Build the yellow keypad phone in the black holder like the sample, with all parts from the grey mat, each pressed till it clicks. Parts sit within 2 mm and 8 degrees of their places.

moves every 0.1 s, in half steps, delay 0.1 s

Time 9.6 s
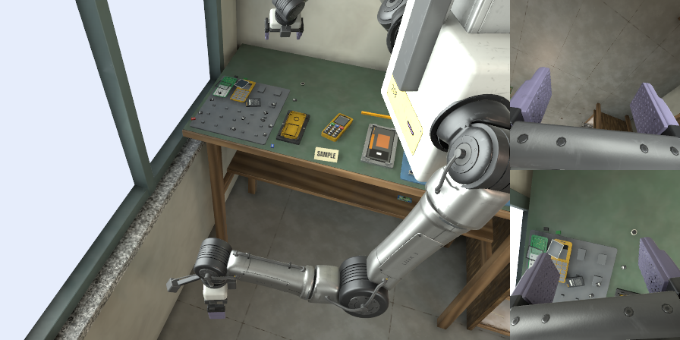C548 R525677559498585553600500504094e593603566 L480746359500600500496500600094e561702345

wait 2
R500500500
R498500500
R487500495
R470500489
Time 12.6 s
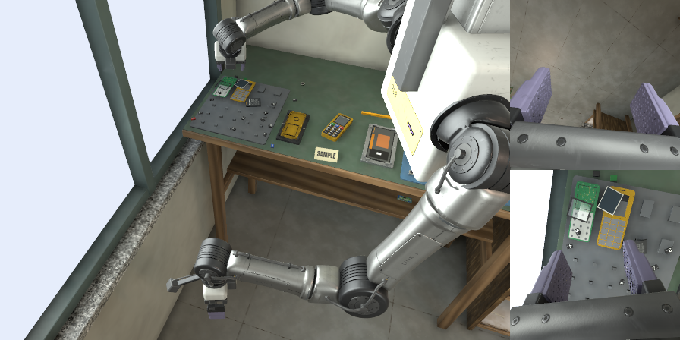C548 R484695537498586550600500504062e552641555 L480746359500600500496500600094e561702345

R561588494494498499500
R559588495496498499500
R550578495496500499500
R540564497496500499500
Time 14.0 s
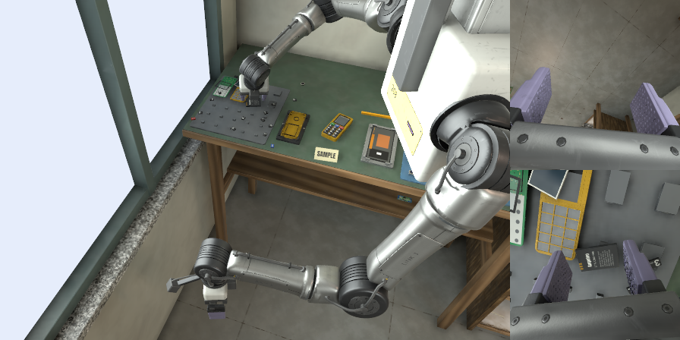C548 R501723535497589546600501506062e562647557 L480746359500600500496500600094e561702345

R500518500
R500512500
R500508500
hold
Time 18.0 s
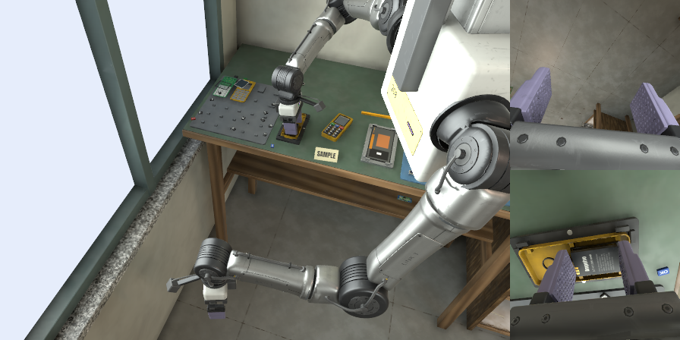C548 R535726498518598494469500405052e574649559 L480746359500600500496500600094e561702345

R500510500
R500514502
R500514500502500500500
hold
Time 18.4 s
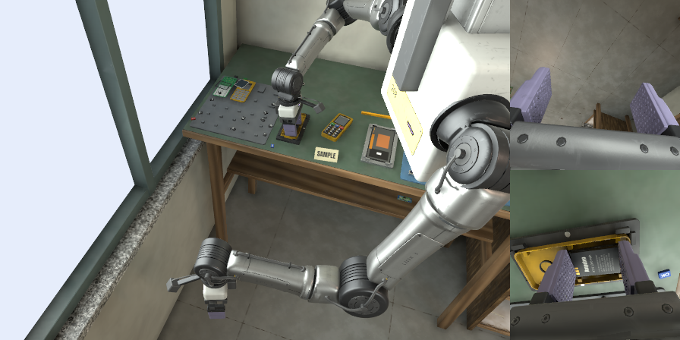C548 R535728497518598493469499405052e574650559 L480746359500600500496500600094e561702345

R502510500
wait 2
R502506500
R502502500500500498515
R502500500500500498503
hold
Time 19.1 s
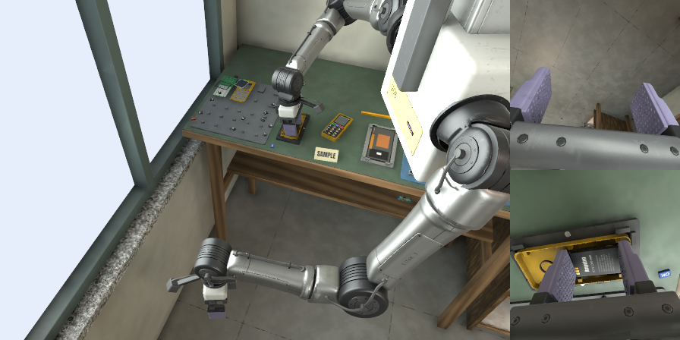C548 R535728497518598493469499405052e574650559 L480746359500600500496500600094e561702345

hold
hold
hold
hold
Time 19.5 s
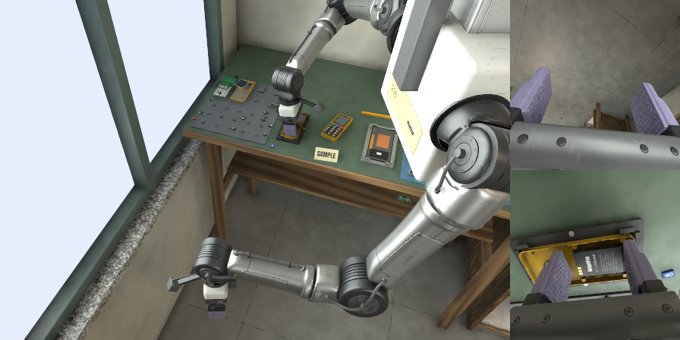C548 R535728498518598493469499405058e574650559 L480746360500600500496500600094e561702345

hold
R500492500
R500486498
R509486496
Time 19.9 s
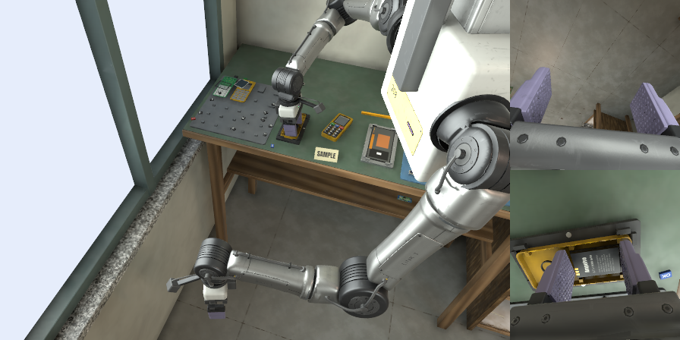C548 R535727498518598493469499405055e574650559 L480746359500600500496500600094e561702345

R520494494
hold
R507500497
R500500500502500500500
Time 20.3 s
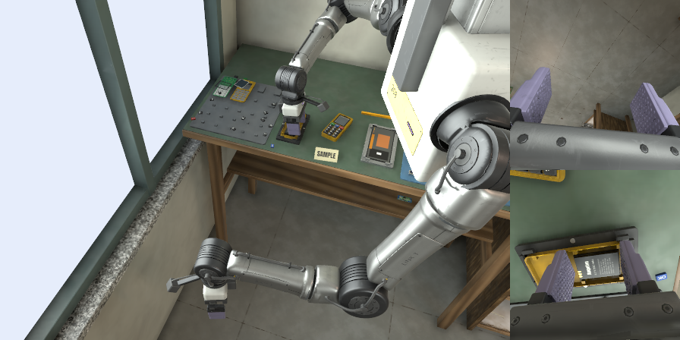C548 R538725497518598493469499405055e575648560 L480746359500600500496500600094e561702345

R500500500502500500460
R500500500500500500460
R500500500500500500460
hold
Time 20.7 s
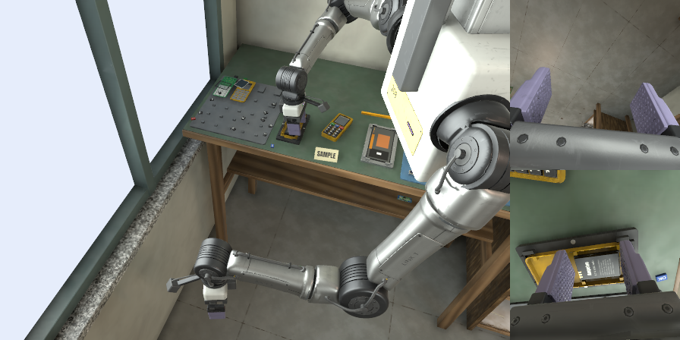C548 R538725497518598494469500405054e575648560 L480746359500600500496500600094e561702345

R500500500500500500469
hold
hold
hold
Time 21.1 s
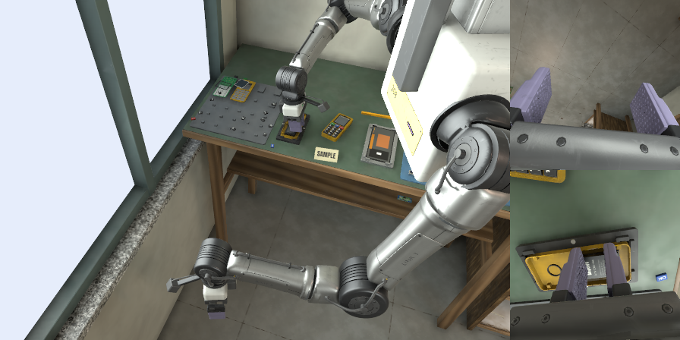C548 R538725497518598494469500405018e575648560 L480746359500600500496500600094e561702345

hold
hold
R500506500
R500512500
R500516500
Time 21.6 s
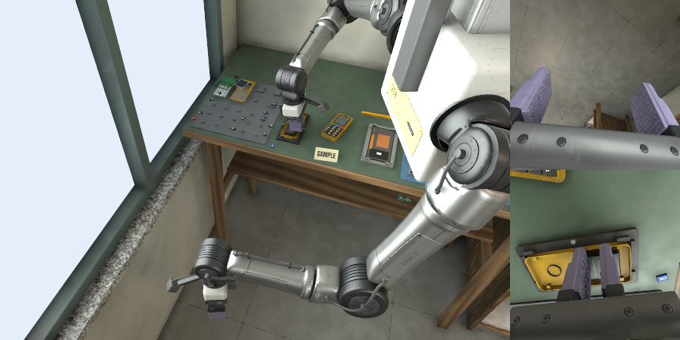C548 R538726497518598494469500405014e575648560 L480746359500600500496500600094e561702345

R500514500
R500510500
R500510500
hold
hold
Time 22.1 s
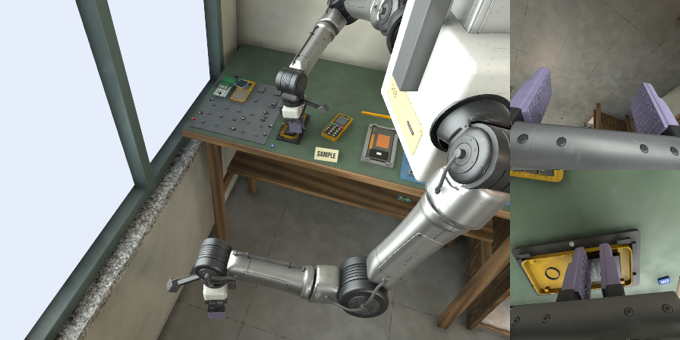C548 R538727497518598494469500405014e575649559 L480746359500600500496500600094e561702345

R500492500
R501476502500498498511
R501464513500494500500
R503466531500488502500
R508478561501476504500
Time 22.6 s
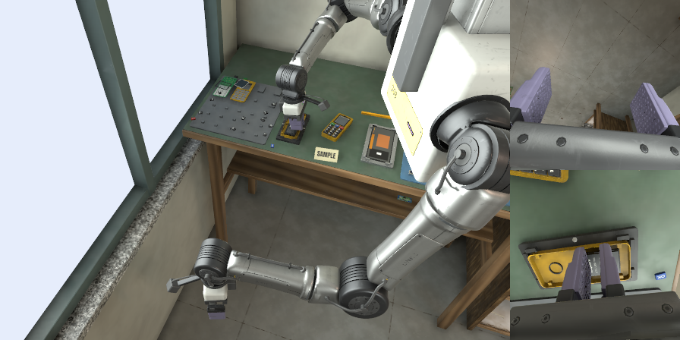C548 R538723497518598495471500404018e575646560 L480746359500600500496500600094e561702345

R513490587501464506500
R515496604500456508500
R515498612500452508500
R515500614500450508500
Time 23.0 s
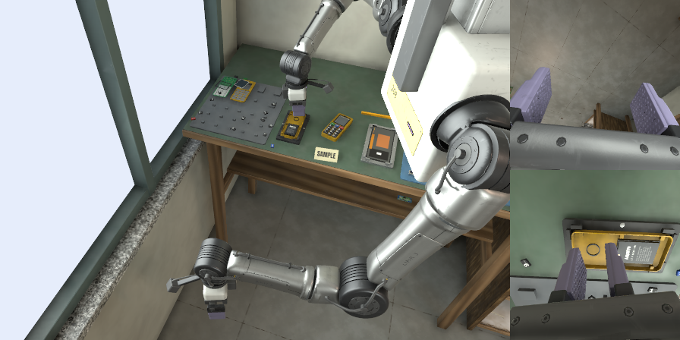C548 R540720514515599499494500400025e579630565 L480746359500600500496500600094e561702345

R514500616500450510500
R515500614498450510500
R515500614498450510500
R513500614498450508500
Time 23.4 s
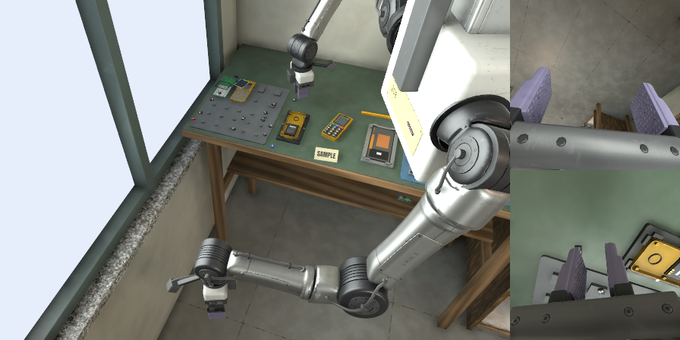C548 R544720538508600502529500404025e582611567 L480746359500600500496500600094e561702345

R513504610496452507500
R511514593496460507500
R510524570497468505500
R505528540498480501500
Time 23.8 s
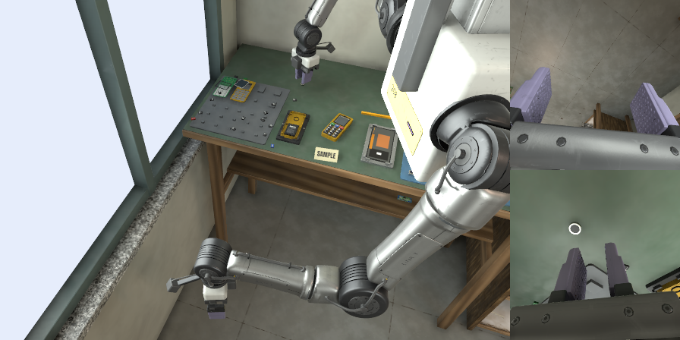C548 R547721560501600501559500419025e582602566 L480746359500600500496500600094e561702345

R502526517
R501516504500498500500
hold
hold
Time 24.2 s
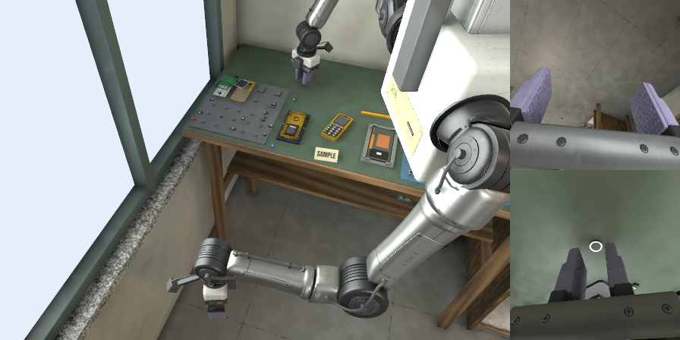C548 R548726565500600500566500425025e582606566 L480746359500600500496500600094e561702345

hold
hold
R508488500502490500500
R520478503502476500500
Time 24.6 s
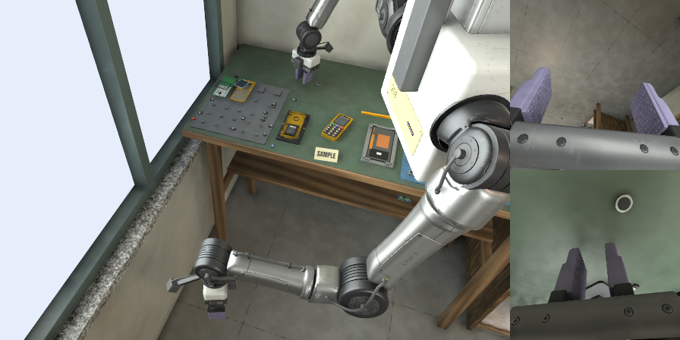C548 R548726565500600500566500425025e582606566 L480746359500600500496500600094e561702345

R538480505500456500500
R552492504498442500500
R555506502500442500500
R543514502500452500500e504502501
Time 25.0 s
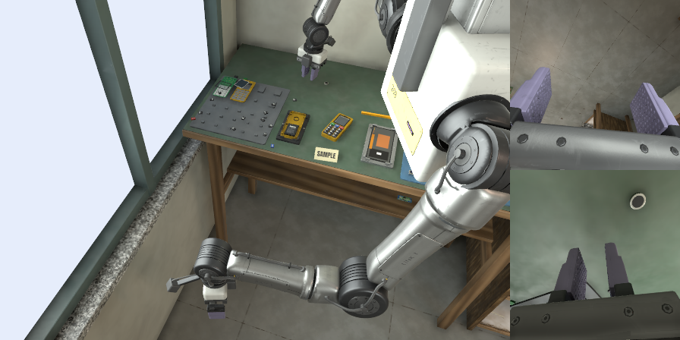C548 R555723566500600500584500446025e582600565 L480746359500600500496500600094e561702345

R525516500500470500500e503512503
R510514500500486500500e501514502
Re504508501
hold
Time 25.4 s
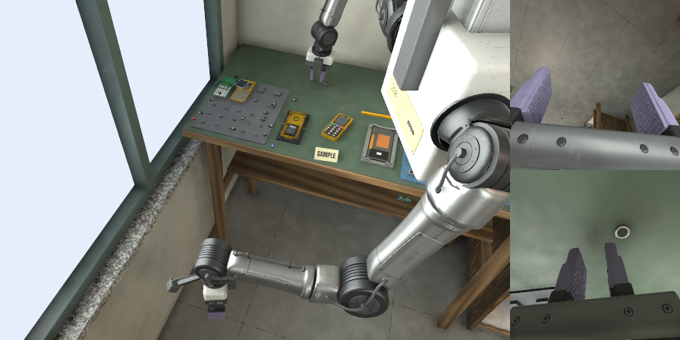C548 R561726566500600500595500468025e583601566 L480746359500600500496500600094e561702345

hold
R500500500
hold
R502500500
R506490501
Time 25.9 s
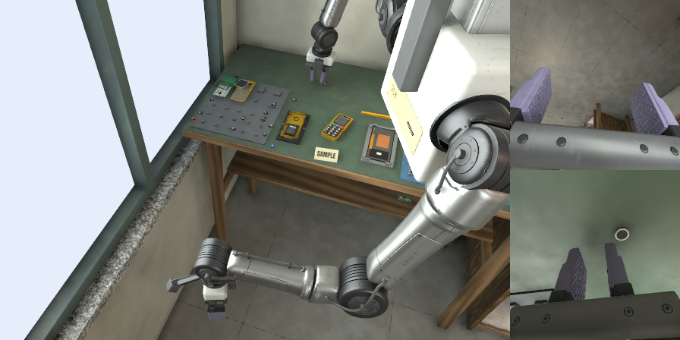C548 R561726566500600500595500468025e583601566 L480746359500600500496500600094e561702345

R514482501
R526482502
R534492502
R534504502
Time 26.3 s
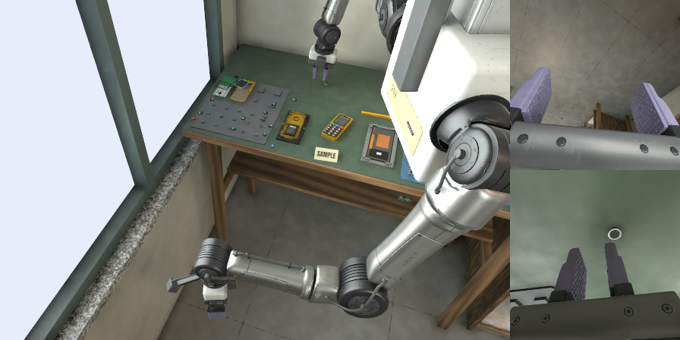C548 R564724566500600500595500468025e583598565 L480746359500600500496500600094e561702345

R529514500
R518516500
R508512502
R500508500
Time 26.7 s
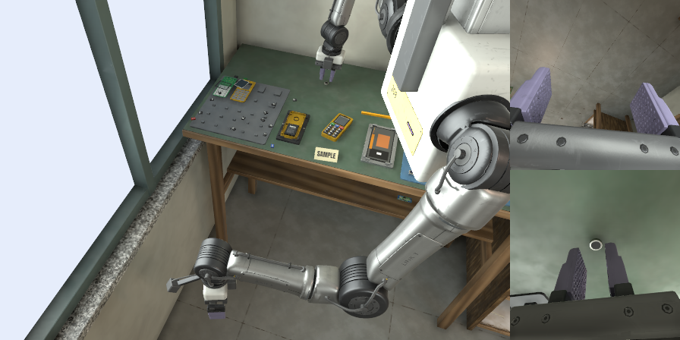C548 R570725567500600500595500468025e584599565 L480746359500600500496500600094e561702345

hold
R500500500
hold
hold
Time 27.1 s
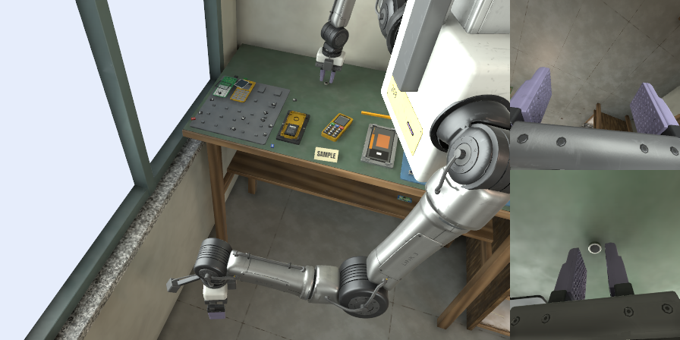C548 R570726567500600500595500468025e584600565 L480746359500600500496500600094e561702345

hold
hold
R500510500
R500520500
R500522498
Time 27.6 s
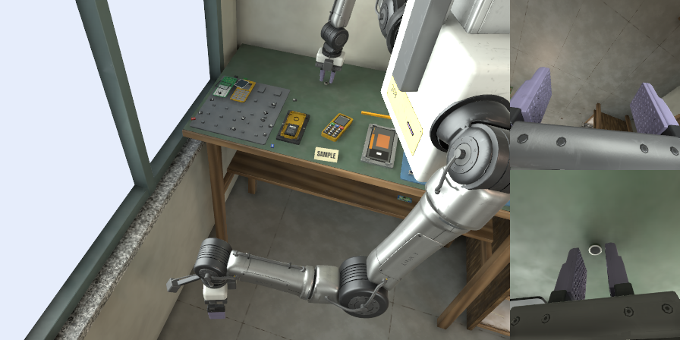C548 R570728567500600500595500468025e584600566 L480746359500600500496500600094e561702345

R500518500
R500512500
R500508500
hold
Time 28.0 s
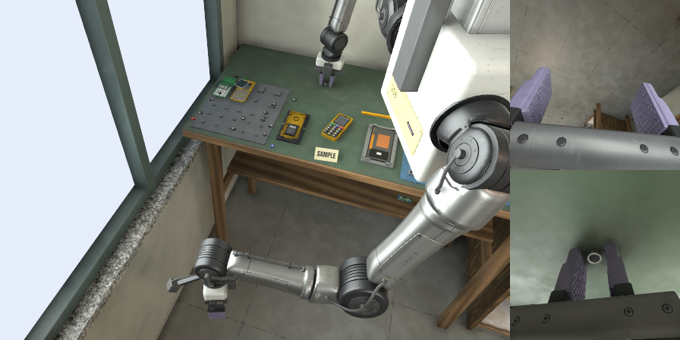C548 R570731567500600500595500468025e585604566 L480746359500600500496500600094e561702345

hold
R500500502500500500485
hold
R500500500
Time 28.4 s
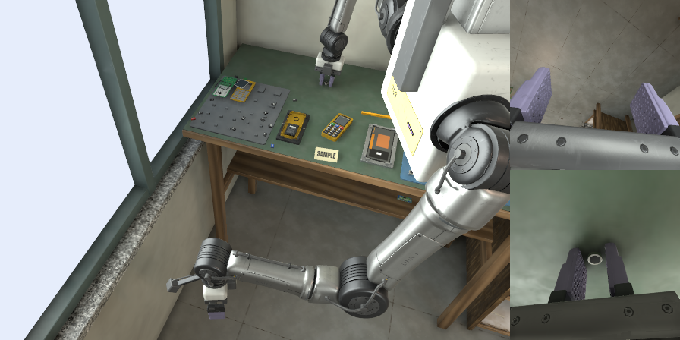C548 R570731567500600500595500468025e585605566 L480746359500600500496500600094e561702345

hold
hold
hold
hold
hold
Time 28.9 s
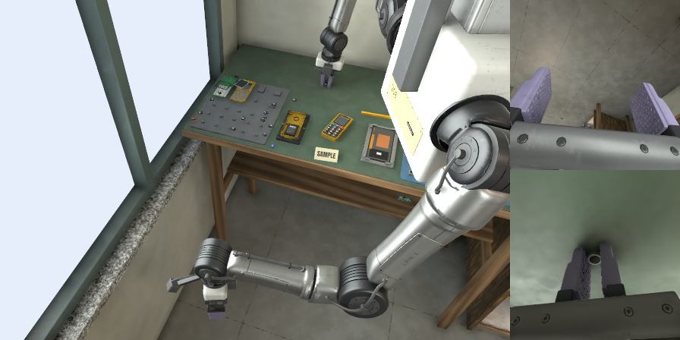C548 R570731567500600500595500468015e585605566 L480746359500600500496500600094e561702345

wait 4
R501500502
hold
hold
hold
R500496500
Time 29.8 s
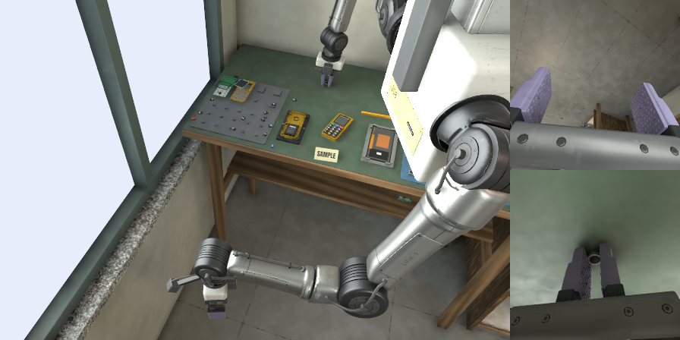C548 R570731567500600500595500468014e584605566 L480746359500600500496500600094e561702345

R500490500
R500480500
R499470498
R491462486
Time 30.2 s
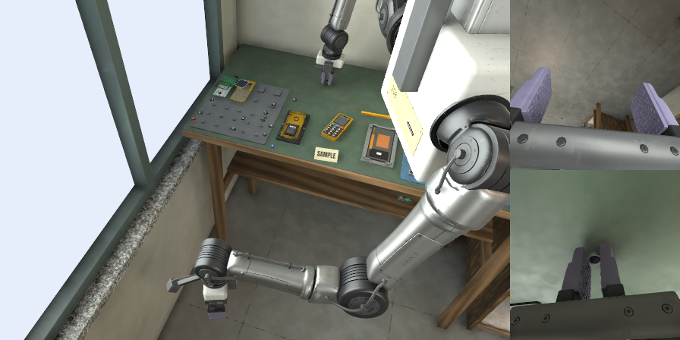C548 R570728567500600500595500468014e584602566 L480746359500600500496500600094e561702345

R483458469
R466468441
R453482417
R443494399
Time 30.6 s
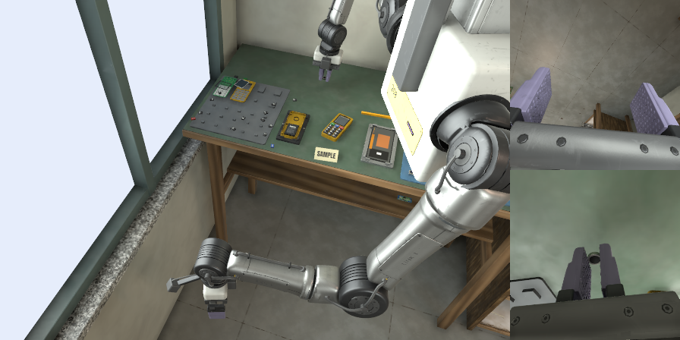C548 R565721559500600501595500468014e586596565 L480746359500600500496500600094e561702345

R440498394
R441500392
R439500393
R439500393
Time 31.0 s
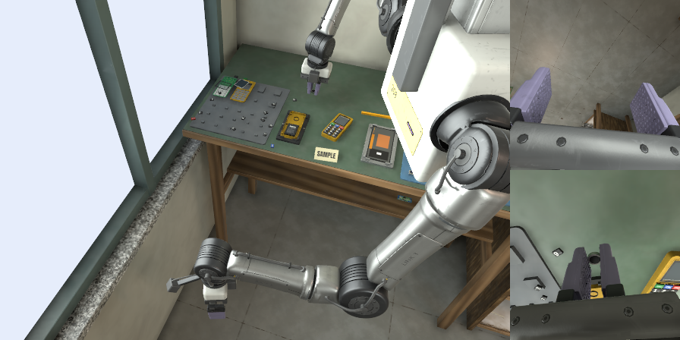C548 R552720537500600501595500468014e586604566 L480746359500600500496500600094e561702345

R440502396
R449512408
R459520427
R475524455
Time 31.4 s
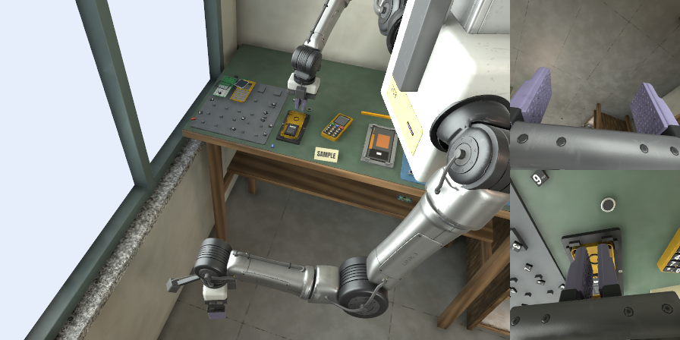C548 R541722517500600500595500468010e581622566 L480746359500600500496500600094e561702345

R488524479
R497516495
hold
hold
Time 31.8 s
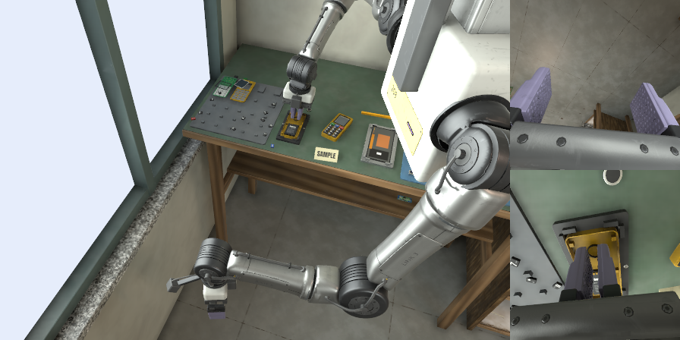C548 R538726512500600500595500468010e578632565 L480746359500600500496500600094e561702345

hold
R500482500
R501464502498500500535
R509454514
R520458527
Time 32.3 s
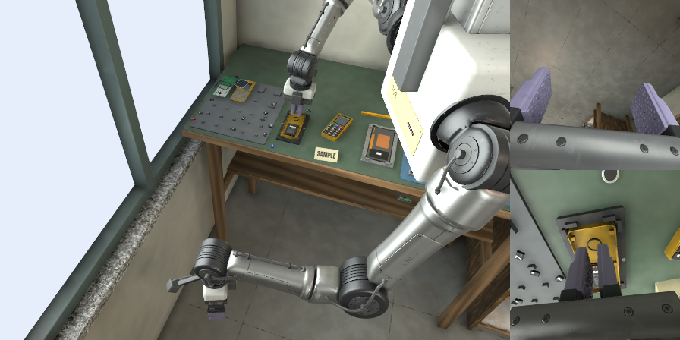C548 R538721513500600500595500468010e579629565 L480746359500600500496500600094e561702345

R539470552
R555484572
R556494577500502500500
R547502564
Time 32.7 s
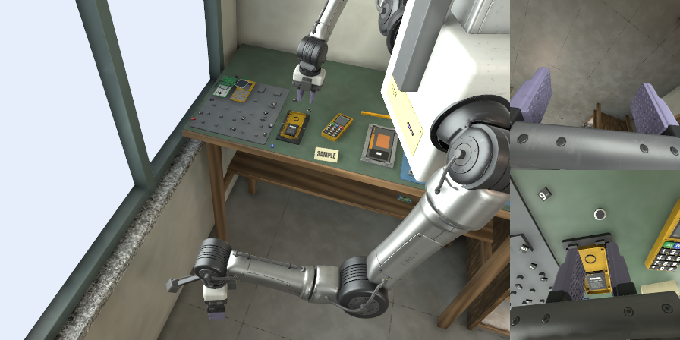C548 R547716524500600500595500468033e584612567 L480746359500600500496500600094e561702345

R528508537
R514510518
hold
hold
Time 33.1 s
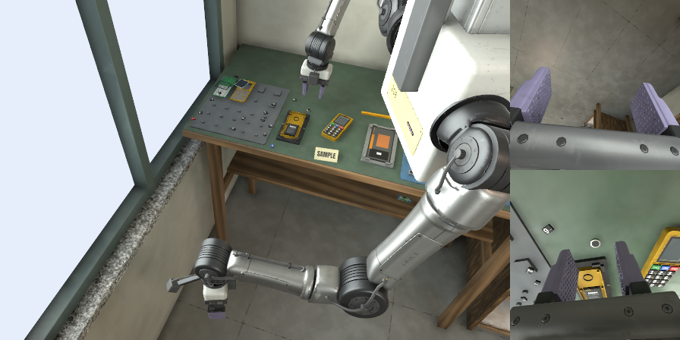C548 R553717531500600499595500467045e585604566 L480746359500600500496500600094e561702345

hold
R497510493500500500480
R495520487
R490532481
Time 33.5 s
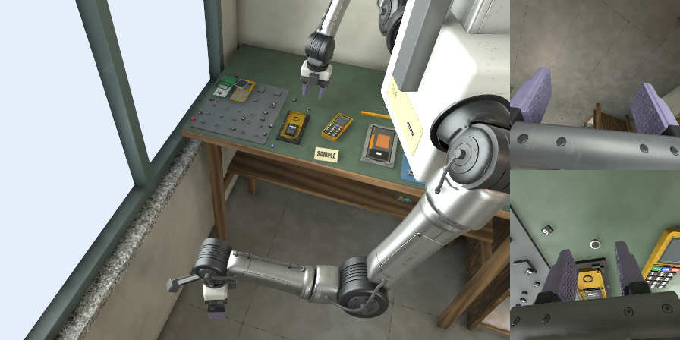C548 R552718531500600499595500468045e585605566 L480746359500600500496500600094e561702345

R488536479
R493534486
R497526493
R500514498
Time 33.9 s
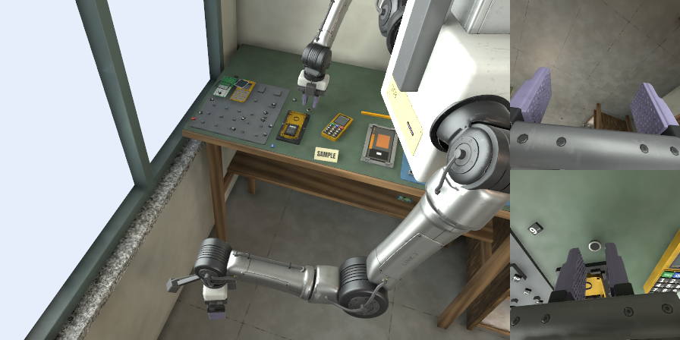C548 R551725527500600499595500468025e584614567 L480746359500600500496500600094e561702345

R500504500
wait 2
R500510500502498500500
R499518498
R499522498
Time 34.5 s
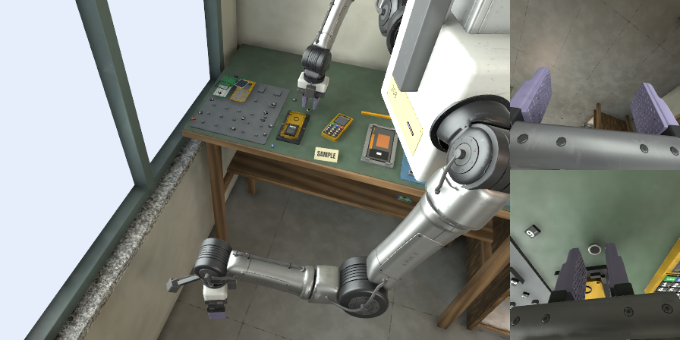C548 R551727527500600500595500468025e583617567 L480746359500600500496500600094e561702345

R500518500
R500514502
R500508500
hold
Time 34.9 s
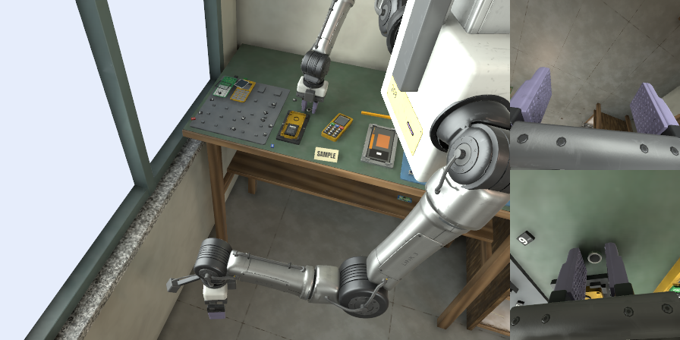C548 R550731527500600500595500468025e583621567 L480746359500600500496500600094e561702345

hold
R500500500500500500485
hold
hold
hold
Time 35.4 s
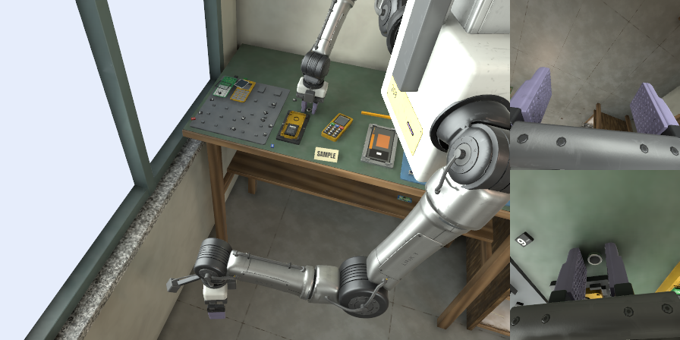C548 R550731527500600500595500468024e583621566 L480746359500600500496500600094e561702345

hold
hold
hold
hold
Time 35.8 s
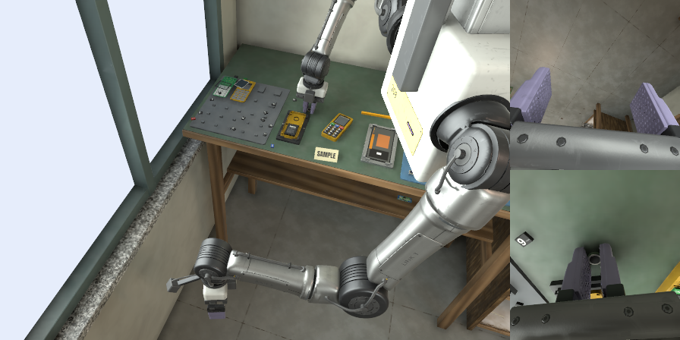C548 R550731527500600500595500468015e583621566 L480746359500600500496500600094e561702345

R500496500
R500490500
R500480500
R498472500
R492466492
